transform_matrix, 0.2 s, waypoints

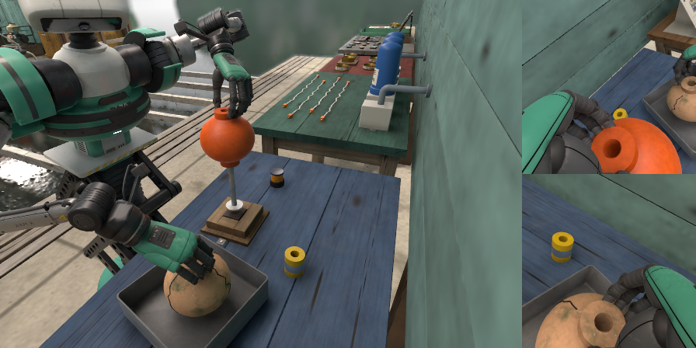R 523 -196 873, -8 30 -95, 96 28 1, 46, tips 16 16 125, 22 78 126, 5 77 126, -12 69 122, -28 72 109. L 424 83 1086, -6 -26 -96, -96 30 -2, 44, tips 16 -18 124, 22 -78 125, 4 -76 126, -12 -69 122, -28 -71 109. Base. Camera 868 -473 1335, -45 72 -53, 86 51 -3
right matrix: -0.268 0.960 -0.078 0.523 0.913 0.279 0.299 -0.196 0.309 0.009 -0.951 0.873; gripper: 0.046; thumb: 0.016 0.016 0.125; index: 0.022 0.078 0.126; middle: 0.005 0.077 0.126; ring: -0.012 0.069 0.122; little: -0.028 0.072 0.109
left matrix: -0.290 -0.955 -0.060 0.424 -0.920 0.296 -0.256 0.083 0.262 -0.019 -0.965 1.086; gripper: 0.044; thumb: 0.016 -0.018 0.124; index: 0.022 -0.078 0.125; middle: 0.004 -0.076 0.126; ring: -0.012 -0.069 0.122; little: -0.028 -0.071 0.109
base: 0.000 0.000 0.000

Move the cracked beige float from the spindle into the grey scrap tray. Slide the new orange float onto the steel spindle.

right matrix: -0.266 0.960 -0.082 0.523 0.913 0.278 0.299 -0.196 0.310 0.005 -0.951 0.871; gripper: 0.049; thumb: 0.015 0.015 0.125; index: 0.022 0.080 0.126; middle: 0.005 0.079 0.126; ring: -0.012 0.072 0.122; little: -0.028 0.075 0.109
left matrix: -0.290 -0.955 -0.060 0.424 -0.920 0.296 -0.256 0.083 0.262 -0.018 -0.965 1.041; gripper: 0.029; thumb: 0.019 -0.054 0.113; index: 0.020 -0.055 0.120; middle: 0.005 -0.061 0.122; little: -0.027 -0.071 0.109
